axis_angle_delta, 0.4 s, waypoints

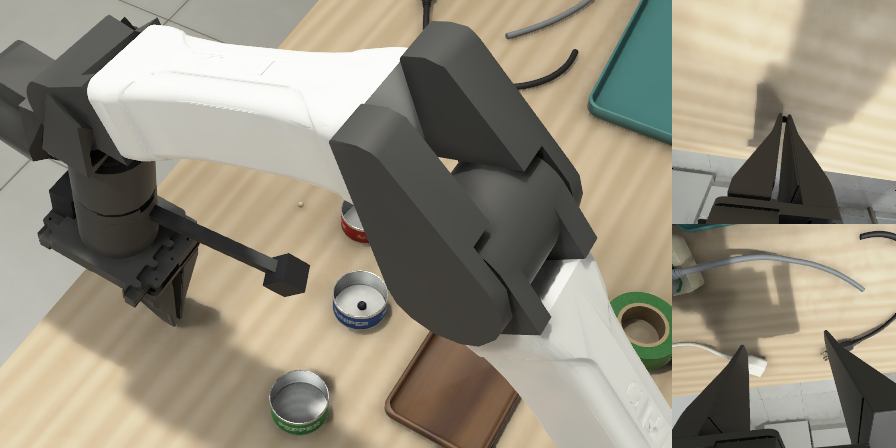R 394 -294 122, 3 2 -100, -7 100 2, 75. L 490 277 23, 13 0 -99, -1 100 0, 5. Camera 178 572 691, 29 -52 -80, -87 -49 1

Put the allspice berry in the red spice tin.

right position: 0.0 0.0 0.0
left position: -1.7 -4.3 4.2; rotation: 0.02 -0.99 -0.10 2.6; gripper: 0.3
